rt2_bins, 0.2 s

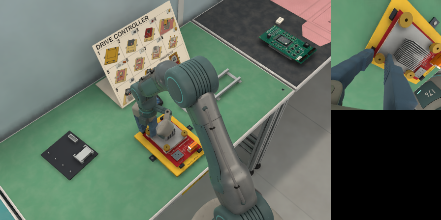R 537 -66 50, -9 -3 -100, -93 -36 10, 31. Base. Camera -120 407 1273, 46 -38 -80, -63 -78 1

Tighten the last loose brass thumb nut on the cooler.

0 131 125 129 127 128 214 167 128 128 128
